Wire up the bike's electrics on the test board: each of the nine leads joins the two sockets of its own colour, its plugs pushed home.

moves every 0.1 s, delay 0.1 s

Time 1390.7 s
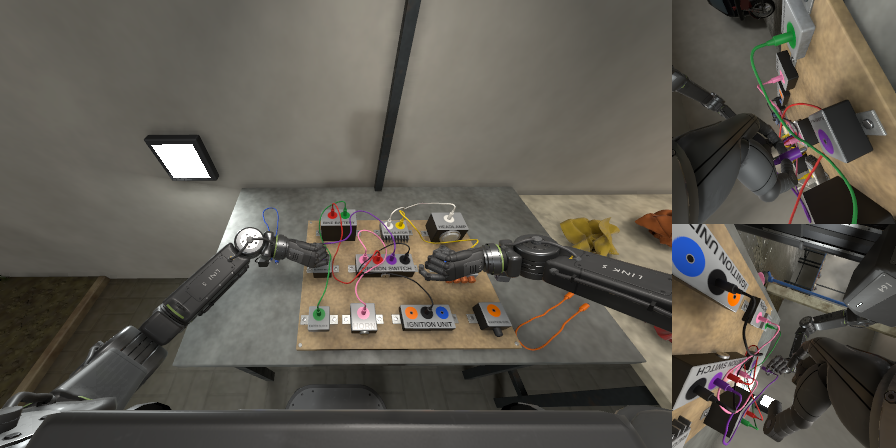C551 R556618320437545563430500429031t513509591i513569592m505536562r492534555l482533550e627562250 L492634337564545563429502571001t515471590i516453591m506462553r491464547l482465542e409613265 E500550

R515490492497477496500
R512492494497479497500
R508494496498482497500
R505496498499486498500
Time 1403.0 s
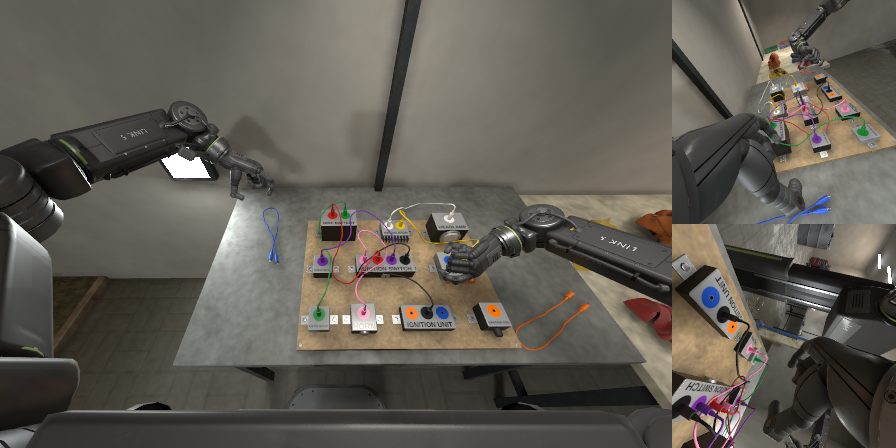C551 R561615316422550538456500410031t513509591i513569592m505536562r492534555l482533550e625562257 L450601352510593464403500474042t513497599i512421602m506464562r492466555l482467550e399549295 E500550

L499562499t502507506i501496504
L500567498t500503502i500499501
L500569498
L499570498
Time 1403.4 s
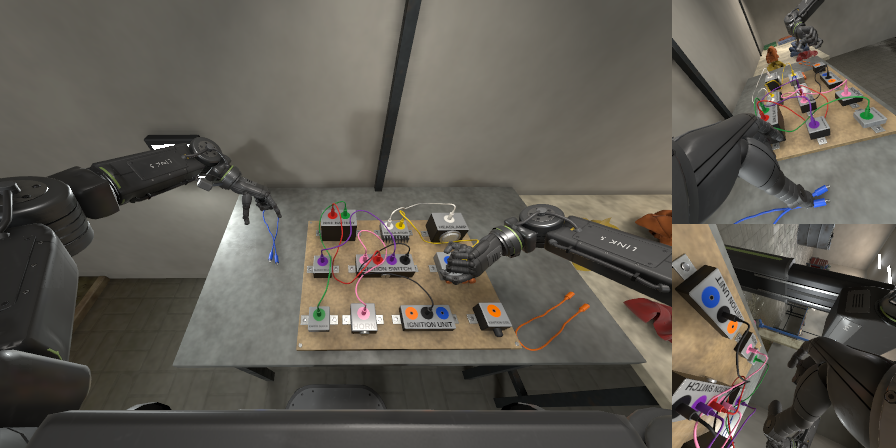C551 R561615316422550538456500410031t513509591i513569592m505536562r492534555l482533550e625562257 L450622352510592463403500474051t514504605i513417605m506464562r492466555l482467550e402559297 E500550

L499569498t499500500
L499563498
L499555498
L500543498
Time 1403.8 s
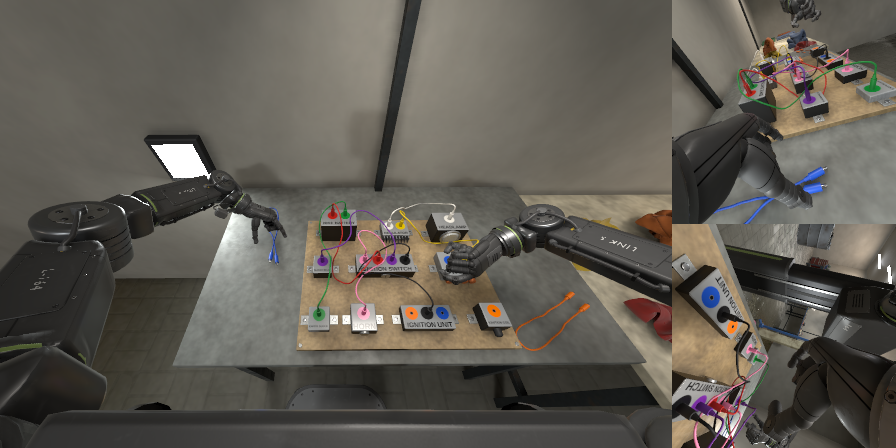C551 R561615316422550538456500410031t513509591i513569592m505536562r492534555l482533550e625562257 L450644352510592463403500474051t513504605i513417605m506464562r492466555l482467550e409572299 E500550

L500531498
L500518499
hold
hold
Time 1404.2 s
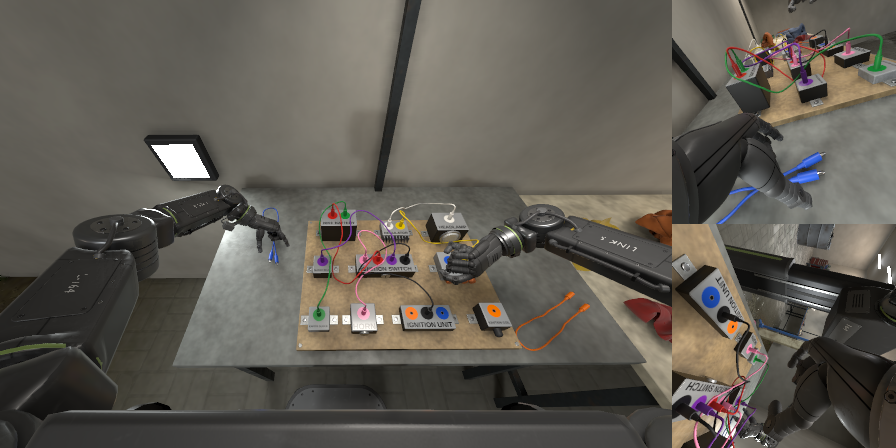C551 R561615316422550538456500410031t513509591i513569592m505536562r492534555l482533550e625562257 L450652352510593463403500474051t513504605i513417605m506464562r492466555l482467550e413577299 E500550

hold
hold
L504497496501500496500
L509495494501500492500
L516493489502499489500
